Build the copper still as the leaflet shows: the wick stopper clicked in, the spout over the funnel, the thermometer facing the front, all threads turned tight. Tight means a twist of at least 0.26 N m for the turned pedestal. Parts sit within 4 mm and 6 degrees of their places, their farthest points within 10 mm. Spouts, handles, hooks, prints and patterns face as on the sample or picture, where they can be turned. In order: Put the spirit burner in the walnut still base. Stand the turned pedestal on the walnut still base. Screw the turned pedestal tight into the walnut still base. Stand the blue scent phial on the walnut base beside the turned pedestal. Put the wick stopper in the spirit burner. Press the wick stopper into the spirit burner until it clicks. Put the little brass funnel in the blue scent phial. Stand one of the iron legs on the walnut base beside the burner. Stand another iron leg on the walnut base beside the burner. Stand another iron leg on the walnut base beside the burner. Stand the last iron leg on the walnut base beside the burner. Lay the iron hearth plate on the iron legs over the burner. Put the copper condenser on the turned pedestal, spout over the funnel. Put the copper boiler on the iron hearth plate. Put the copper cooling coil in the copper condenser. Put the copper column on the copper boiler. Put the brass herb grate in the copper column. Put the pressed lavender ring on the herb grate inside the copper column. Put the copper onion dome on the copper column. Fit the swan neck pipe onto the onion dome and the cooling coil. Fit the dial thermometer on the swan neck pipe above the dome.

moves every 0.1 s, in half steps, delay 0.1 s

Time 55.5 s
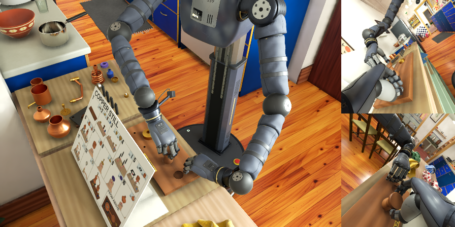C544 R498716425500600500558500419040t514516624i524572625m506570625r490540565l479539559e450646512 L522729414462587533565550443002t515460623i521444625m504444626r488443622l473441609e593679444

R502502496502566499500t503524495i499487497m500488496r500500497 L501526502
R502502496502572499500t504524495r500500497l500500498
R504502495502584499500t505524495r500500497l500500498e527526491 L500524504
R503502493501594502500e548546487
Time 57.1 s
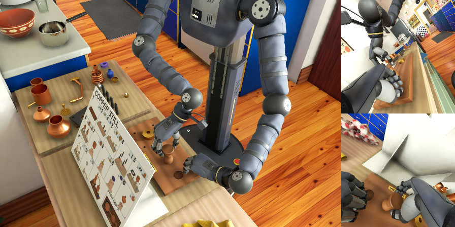C544 R497716426500600500412499453039t513517624i524571626m506570625r490542556l478542551e474657504 L522729414462587533565550442004t515462622i521444625m504444626r488443622l473441609e593679444

hold
Rt508524495 Lt498526504
R504502491t504512499i499495499m500495499
R505502490503500498500t499500500i500501500m500501500 L501526502t498526505
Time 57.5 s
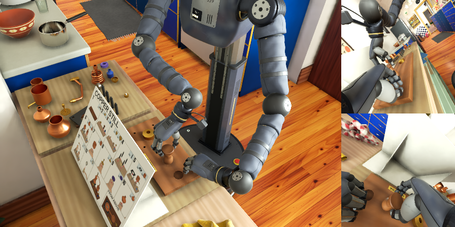C544 R497716426500600499412499452039t513516624i524571626m506570625r490542556l478542551e474657504 L522729414462587533565550442003t515462623i521444625m504444626r488443622l473441609e593679444

R507502489t500499500i500502500m500502500
Rt501498500i500503500m500503500
Rt502497500i500504500m500503500
Rt501496500i500506500m500506499r500499502l500499502
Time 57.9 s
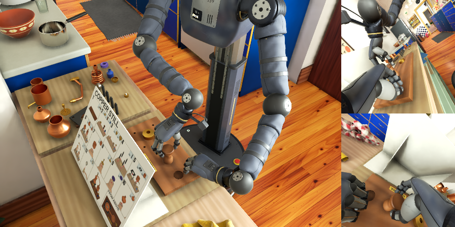C544 R498716425500600500412500452045t513514624i523574626m506574626r490542556l478542551e475656504 L522728414462587533565550443001t515459624i521444625m504444626r488443622l473441609e593679444

Rt501499500m501507499r500499504l500499503 Lt498528503
R496504498t502501500m501505499r501497505l501497504 Lt498529503
R496504498t502502500m500501500r500499506l501499505 L498524504
R496504498500498500500t501502500
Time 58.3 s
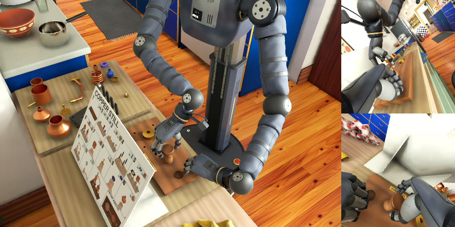C544 R498716425500600500412500452052t514513624i523579626m506581625r490540561l478539555e475656503 L522729414462587533565550443001t516460623i521444625m504444626r488443622l473441609e593679444

R499502498500480500500r500501503l500500503 L500524504
R501502497502454499500m500499500r500500502 Lt497529504
R498504497502430499500r500500502l500500502
R496504498500412500500e421484531
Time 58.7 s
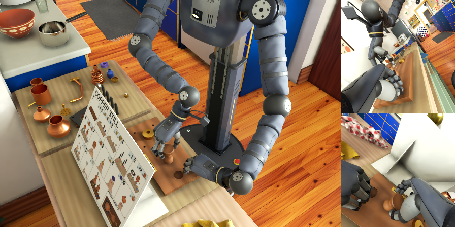C544 R498716425500600501426501433050t515514624i523579626m506580625r490540565l478539558e471657505 L522728414462586533565550443002t516460624i521444625m504444626r488443622l473441609e593679444

R496504498499404498500e423492539 Lt497529503
R498502497501400497500
R498502497501404497500
R497502495499410498500
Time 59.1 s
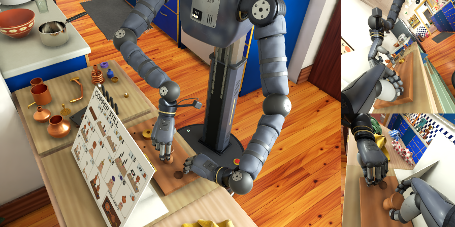C544 R498716425500600501488501401050t515514624i523579626m506579625r490540566l478539559e455654513 L522728414462587533565550442003t516461623i521444625m504444626r488443622l473441609e593679444

R500502496499420498500
R499500494499430498500 Lt496528503
R497502495501438497500
R497504495502444499500
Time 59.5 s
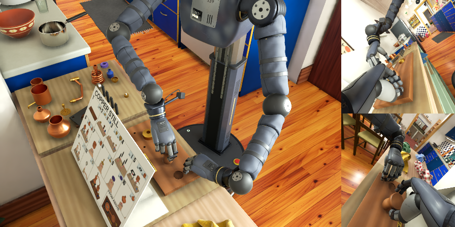C544 R498716425500600500544501410051t515514624i523579626m506579625r490540566l478539559e449648514 L522729414462587533565550442003t516461623i521444625m504444626r488443622l473441609e593679444

R499502494499444498500
R500502496499438498500
R498502497500432500500e544504471 Lt497528504
R500502496500426500500 L501526502
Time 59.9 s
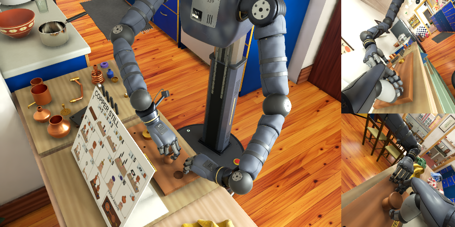C544 R498716425500600500578500438050t515514624i523579626m506579625r490540566l478539559e453650511 L522729414462587533565550442003t515461623i521444625m504444626r488443622l473441609e593679444

R500502496500444500500
R503504498502474499500
Lt497527505
L500524504
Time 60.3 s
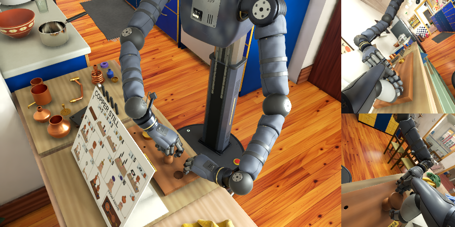C544 R498716425501600501594500466050t515514624i523579626m506579625r490540566l478539559e463649505 L522729414462586533565550443002t516460622i521444625m504444626r488443622l473441609e593679444

R495502496500500500500 Lt497527505
hold
Rt500501500i500499500 Lt497527503
R498504497t500505500i500495500m500495500 Lt497528503
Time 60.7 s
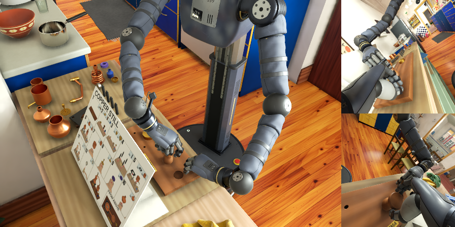C544 R498716425501600501594500466050t515514624i523579626m506579625r490540566l478539559e464649504 L522728414462587533565550443001t516459624i521444625m504444626r488443622l473441609e593678444

L500524504
R498504497500514500500t500505500i500495500m500495500 L500524504
R500502496500536500500t500499500i500494500m500495500 Lt497528503
R500502496501554502500i500499500m500495500e446496530 Lt497529503
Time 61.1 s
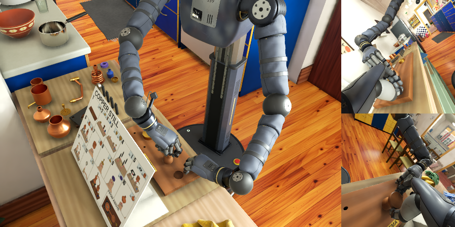C544 R498716425500600501591500459042t514517625i524574626m506574625r490540566l478539559e462649505 L522729414462587533565550443001t515459623i521444625m504444626r488443622l473441609e593678444

R498504497501564502500m500495500
R499502498500564500500t501502500i500498500m501500500
R501502497499560498500t502511499i499492499m500497499r500500499l501500499 Lt497529504
R501504497501558497500t502520496i499489497m500493497r500500497l501500497 L499524503
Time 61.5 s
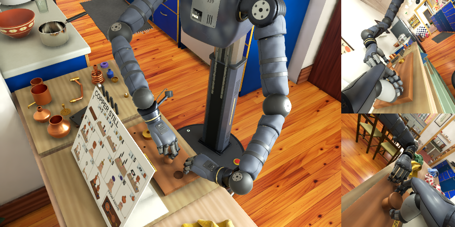C544 R498716425499600500564501423042t514515625i524573626m507571625r490540566l478539559e452647511 L522729414462587533565550443002t515460623i521444625m504444626r488443622l473441609e593679444

R501502497502558499500t503525494i499487497m499489496
R501502497502562499500i499488497r500500497l501500497
R502502496502570499500t505524495i498487497m500489497r500500497
R502502496500582500500l501500498 Lt496528504
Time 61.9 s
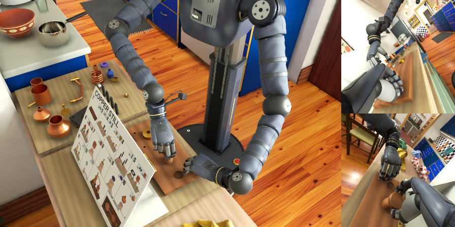C544 R497716425500600501524501403038t512518624i524572625m506570625r490540562l479539556e449645512 L522729414462587533565550443002t516461623i521444625m504444626r488443622l473441609e593679444

R504502495501594502500r500500497l500500498
R503502493501600502500e565552484 Lt496527504
R505502492500602500500t506525495r500501497l500500498 L502526503t496526504
R505502492502602499500
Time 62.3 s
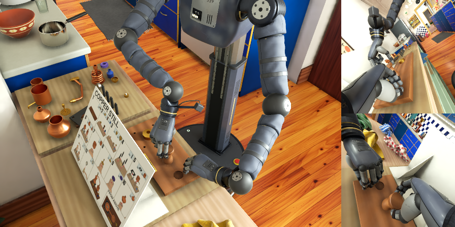C544 R497716425500600500457500410039t512517624i524571625m506570625r490540559l479539554e456653511 L522728414462587533565550442003t516461623i521444625m504444626r488443622l473441609e593679444

R505502492503602501500e599512459 Lt497525504
R506502494503576501500t508526495r500501498l500501499e579500464
R508500493501536502500 Lt497524504
Rt510525494l500501499
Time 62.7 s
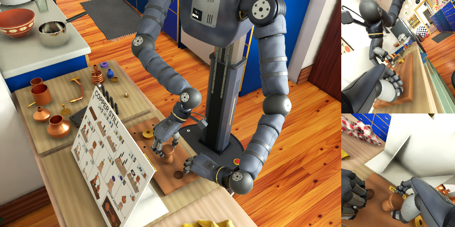C544 R497716426500600500414500449039t510517624i523571625m506570625r490541557l479540552e473657505 L522729414462587532565550442002t515461623i521444625m504444626r488443622l473441609e593679444

R505502492r499501499l500501499
R500504496500500500500 Lt497525504
Lt498524504
hold
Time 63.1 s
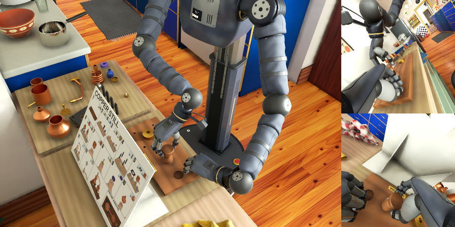C544 R497716426499600499412499452039t513516624i523571625m506569625r490542556l478541551e475657504 L522729414462587532565550442002t515460623i521444625m504444626r488443622l473441609e593679444

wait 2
R502502492t505514498i499493499m500494498
R505502490503500498500t500501500i500499500m500499500
R507502489t500499500i500501500m500501500
Rt501498500i500503500m500503500 Lt499525504
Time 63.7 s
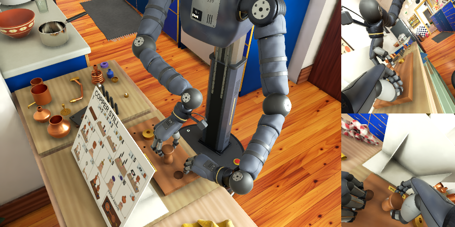C544 R497716426499600500412499452040t512515624i523571626m506570625r490542556l478541551e475657504 L522729414462587532565550442002t515460623i521444625m504444626r488443622l473441609e593679444

Rt502497500i500504500m500504500
Rt502496500i500507500m500507500r500499502l500499501
Rt502499501m501507500r500499504l500499503 Lt498526504
R499502498502502499500t502502501
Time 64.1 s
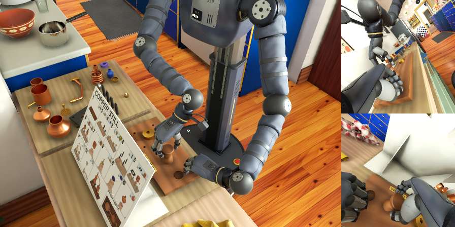C544 R498716425500600500412500452049t513512624i523576626m506576626r490542556l478541551e476657504 L522729414462587533565550443001t516459623i521444625m504444626r488443622l473441609e593679444

R499502498502500499500m500501500r500499506l501499505
R498504497502498499500t501502500
R498504497500484500500m500499500r500499505
R498504497500460500500r500500502l500500502
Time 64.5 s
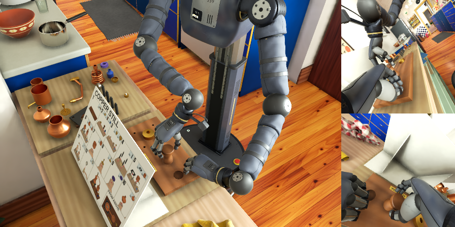C544 R498716425500600501412501452051t515514625i523579626m506580626r490540563l478539556e476657504 L522729414462587533565550443001t516459623i521444625m504444626r488443622l473441609e593679444

R496502498500436500500r500500502 Lt498527504
R496502498502416499500l500500502e421486531
R496502498501404497500
R498502497501400497500l501500501e425472531
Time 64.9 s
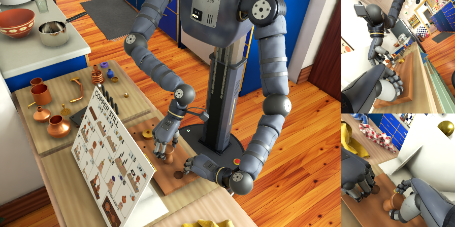C544 R498716425500600501442501419050t515514625i523579626m506579626r490540566l478539559e464656508 L522729414462587533565550443001t516460623i521444625m504444626r488443622l473441609e593679444

R499502498499402498500
R498502497499408498500
R498502497501418497500
R497502495501428497500
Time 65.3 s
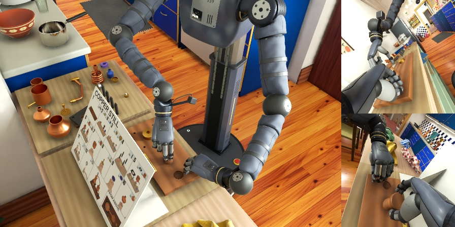C544 R498716425500600501510501401051t515514625i523579626m506579626r490540566l479539559e451650513 L522729414462587533565550443001t516460623i521444625m504444626r488443622l473441609e593679444

R497502495499438498500
R497502495499444498500
R500502496502442499500
R500502496502438499500
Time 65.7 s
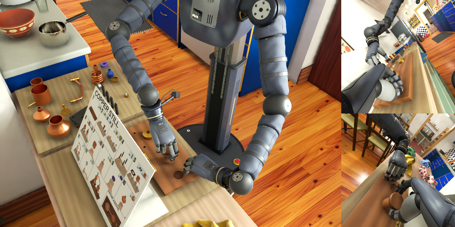C544 R498716425500600500555500417051t515514625i523579626m506579626r490540566l479539560e450647512 L522729414462587533565550443001t516460623i521444625m504444626r488443622l473441609e593679444

R500502496499434498500
R498502497499428498500
R501504497500438500500
R501502497500466500500
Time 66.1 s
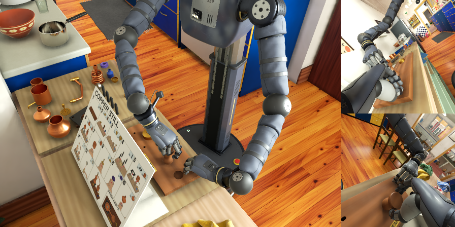C544 R498716425500600501588500453050t515514625i523579626m506579626r490540566l479539560e459650507 L522729414462587533565550442001t516460623i521444625m504444626r488443622l473441609e593679444

hold
hold
hold
hold
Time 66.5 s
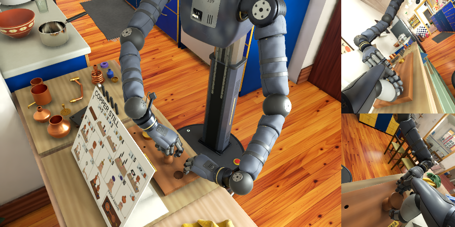C544 R498716425501600501594500466051t515514625i523579626m506579626r490540566l479539560e464649505 L522729414462587533565550443001t516460623i521444625m504444626r488443622l473441609e593679444

Rt500504500i500496500m500496500
R498504497500506500500t500505500i500495500m500495500
R498504497500522500500t500505500i500495500m500495500e472498515
R498502497500542500500t500499500i500494500m500494500
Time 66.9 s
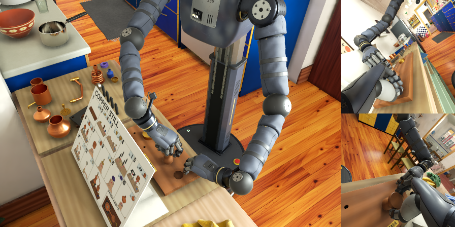C544 R498716425500600501594500465045t515516625i523576626m506576626r490540566l479539560e463649505 L522729414462587533565550443001t516460623i521444625m504444626r488443622l473441609e593679444

R498502497500558500500i500494500m500494500
R501502497500564500500i500499500m500494500
R499502498502564499500t501507499i500497499m500498499
R499502498502560499500t502517497i499494498m500496497r500500498l500500498
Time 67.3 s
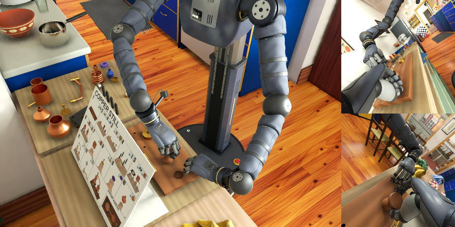C544 R498716425500600500573500432042t514514625i524572626m506570626r490540566l479539560e453648511 L522729414462587533565550443001t516460623i521444625m504444626r488443622l473441609e593679444

R501502497500558500500t503525495i499489497m500492496r500500497 Lt498526504
R501502497500558500500t504525495i499488498m500490497r500500497l501500497
R502502496500564500500m500489497r500500497
R502502496501570502500t506524495r500500497l501501498
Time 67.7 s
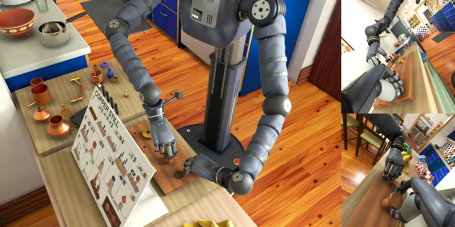C544 R498716425500600501537500407039t512517624i524572625m506571625r490540563l479539557e449644512 L522729414462587533565550443001t516460623i521444625m504444626r488443622l473441609e593679444

R504502495501582502500i498488497r500500497l500500498e528528492
R504500495500594500500r500500497l500500498e549548489
R503500493500600500500
R505502492501602502500r500501497l500501498 Lt498525504
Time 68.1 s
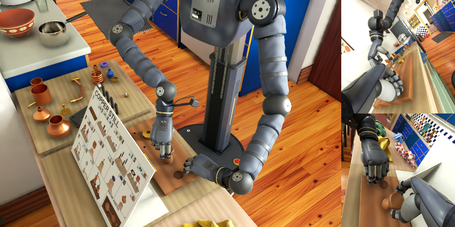C544 R497716425501600501478501402039t512517624i524571625m507570625r490540560l479540554e454651512 L522729414462587533565550443002t516460623i521444625m504444626r488443622l473441609e593679444

R505500492501602502500
R505500492501598502500t508525495m499490497l500501498 Lt498524504
R505500492501564502500
R505500492501526502500r500501499l500501499 Lt498523504
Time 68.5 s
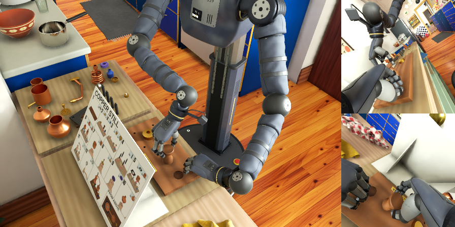C544 R497716426501600500418501443039t511517624i524571625m506570625r490541557l478541552e472657506 L522729414462587532565550442002t516460623i521444625m504444626r488443622l473441609e593678444

hold
hold
R500504496t510525494r499501499
Lt499522504
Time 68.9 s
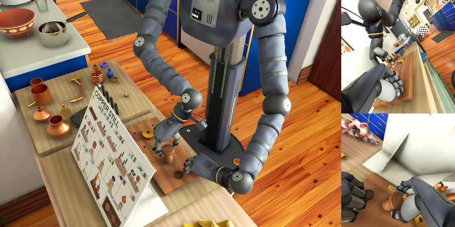C544 R497716426501600500412501453039t512517624i524571625m505570625r490542557l478542551e475657504 L522729414462587532565550442002t515460623i521444625m504444626r488443622l473441609e593678444

hold
R500502493
Rt506524495r500501500
R502502492t503511499i499494499m500495499 Lt499522505
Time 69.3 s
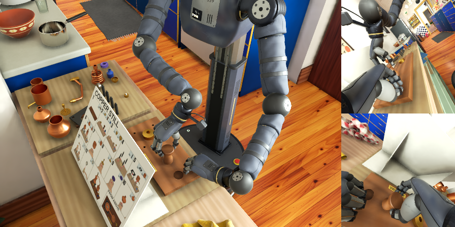C544 R497716426501600500412501453039t514517624i524572625m505570625r489542556l478542551e475658505 L522729414462587532565550442002t515460623i521444625m504444626r488443622l473441609e593678444

R504502488t499500500i500501500m500501500r500499500 Lt499521505
R507500489t500499500i500502500m500502500r500499500
Rt501498500i500503500m500503500 Lt499523504
Rt503497500i500504500m500503500
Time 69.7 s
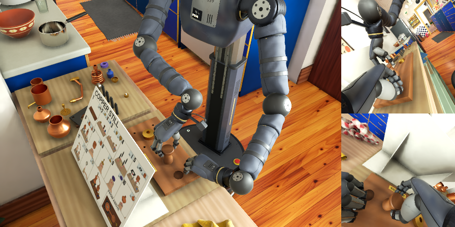C544 R497716426500600500412501453042t512515624i523573625m505572626r490542556l478542551e475657504 L522729414462587532565550442000t515459624i521444625m504444626r488443622l473441609e593678444

Rt502496500i500505500m501506500r500499502l500499502 Lt499525504
Rt501499500m501506499r500499504l501498503 Lt498525503
Rt501501500m501505499l501498506 Lt498526503
R496504498500498500500m501501500r500499506 Lt498526503
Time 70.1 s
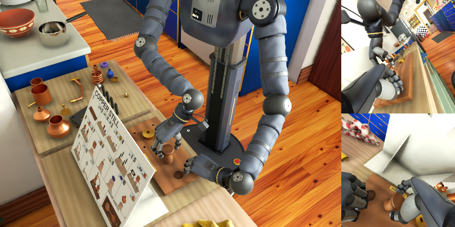C544 R498716425500600500412501453051t515512624i523578625m506579626r490541558l478541553e476657504 L522729414462587533565550443000t516458624i521444625m504444626r488443622l473441609e593678444

R498504497500496500500l500500503 Lt498527504
R498504497500480500500t500501500r500500504l500500502
R498502497502456499500r500500502l500500502
R496502498502430499500r500500502e431492525 Lt498528505
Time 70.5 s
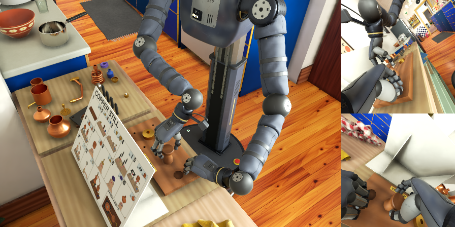C544 R498716425500600500415500447050t515514624i523579625m506580625r490540564l478539558e474657505 L522729414462587533565550443000t516459622i521444625m504444626r488443622l473441609e593679444

R496502498500412500500l501500501 L499524505
R496502498499404498500
R498502497501400497500e429472529 Lt498528504
R498502497501402497500
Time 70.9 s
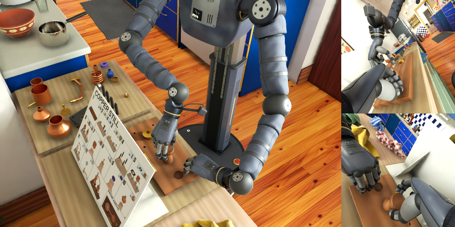C544 R498716425500600501461501408050t515514624i523579625m507580625r490540566l479539560e459655511 L522729414462587533565550443001t516460623i521444625m504444626r488443622l473441609e593678444

R498502497499408498500 L500526504
R497502495499420498500e476464498 L500524504t498528503
R497500495499432498500 Lt498529503
R497500495501440497500
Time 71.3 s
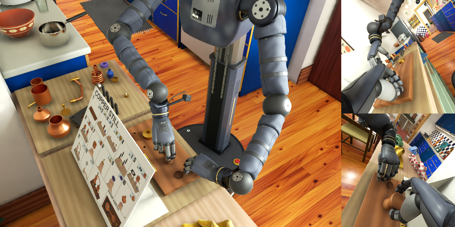C544 R498716425500600501527501404050t515514624i523579625m507580625r490540566l479539560e450648513 L522729414462587533565550442002t516460623i521444625m504444626r488443622l473441609e593679444

R497502495501442497500 Lt497528504
R499500494499442498500
R501502497500438500500 Lt498526504
R501504497500432500500 L502526503
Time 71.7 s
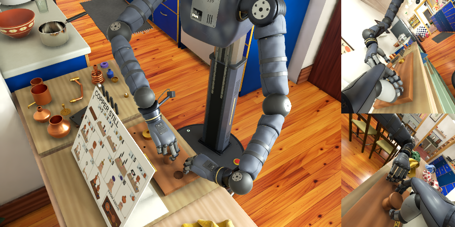C544 R498716425500600501566500425050t515514624i523579625m507580625r490540566l479539560e451647512 L522729414462587533565550442003t516461623i521444625m504444626r488443622l473441609e593679444

R500504496500426500500 Lt498525504
R500502496499444498500 Lt498525504
R502500496499474498500 Lt498524505
L500524504
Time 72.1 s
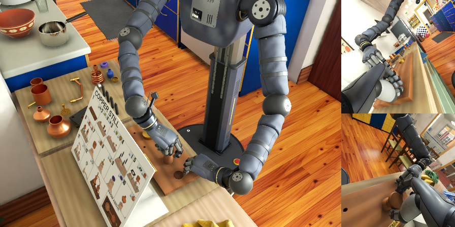C544 R498716425501600501593500463050t515514624i523579625m507580625r490540566l479539560e463649505 L522729414462587533565550443002t516460622i521444625m504444626r488443622l473441609e593679444

Lt498524505
Lt498525504
Lt498525504
R498504497t500505500i500495500m500495500
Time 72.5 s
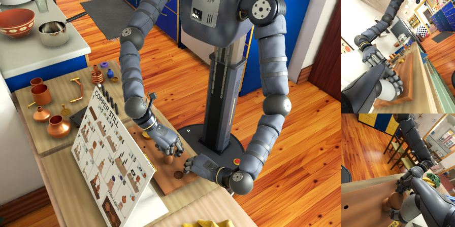C544 R498716425501600500594500466050t515514624i523579625m507580625r490540566l479539560e463649505 L522729414462587533565550443000t516459623i521444625m504444626r488443622l473441609e593679444

Lt498526504
R498502497500506500500t499500500i500495500m500495500
R498502497501524502500t500499500i500495500m500495500 Lt497527504
R498504497501544502500i500495500m500495500e455498527
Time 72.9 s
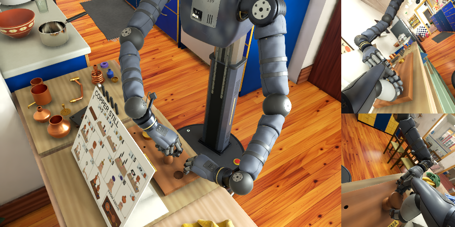C544 R498716425500600500593500464044t515515624i523574625m507575625r490540566l479539560e463649505 L522729414462587533565550443000t516459623i521444625m504444626r488443622l473441609e593679444

R496504498500560500500i500499500m500495500
R496502498500562500500i500501500m500497500
R499502498501546497500t501510499i500495499m500496498r500500499l500500499
R499502498501528497500t502519497i499489498m499492497r500500497l500500497
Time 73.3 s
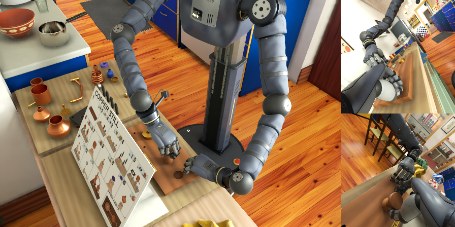C544 R498716425499600501573501431043t514514624i524573626m507571626r490540566l479539560e453648511 L522729414462587533565550443001t515459623i521444625m504444626r488443622l473441609e593678444

R501502497500520500500t503525495i499487497m499489496e488486503
R500502496500518500500r500500497l501500497 Lt497527504
R500502496500518500500t504521496i498490497r500500497
R500502496500522500500t504523495i498489497l501501498
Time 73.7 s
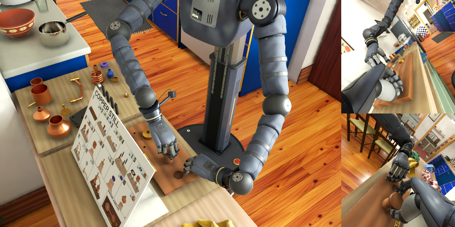C544 R498716425500600500559500419039t513516624i524571625m506570625r490540563l479539557e450646512 L522729414462587533565550443001t516459623i521444625m504444626r488443622l473441609e593678444

R500502496500536500500r500500497l500500498 Lt497527504
R498502497502548499500l500500498
R501502497502542499500r500501497l500500498
R501502497501530502500
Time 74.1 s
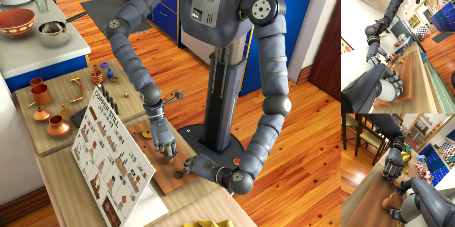C544 R498716425501600501537500407039t513516624i524571625m506570625r490540560l479540554e449644512 L522729414462587533565550443001t516460623i521444625m504444626r488443622l473441609e593678444

R501502497501524502500r500501498l500501498
R502502496500524500500
R501500495500526500500e506506499
R501500495500526500500t505523495r500501499l500501499
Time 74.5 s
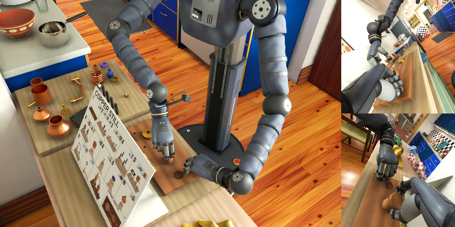C544 R498716425500600501517500401039t513516624i524571625m506570625r490541557l478541552e449646513 L522729414462587533565550443001t516460623i521444625m504444626r488443622l473441609e593678444

R502502496500528500500
R502502496500530500500
R502500496502532499500r499502499
R504500495502534499500
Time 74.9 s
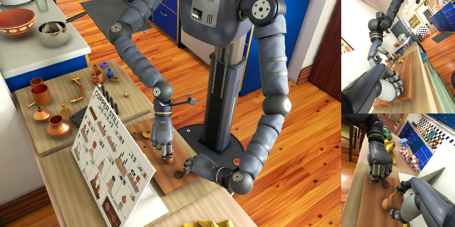C544 R497716425500600500496500400039t513516624i524571625m505570625r490542556l478542551e451648512 L522729414462587533565550443001t516460623i521444625m504444626r488443622l473441609e593678444

R504502495500534500500
R504500495500536500500e528530497
R504502495503558501500
R504502495503582501500
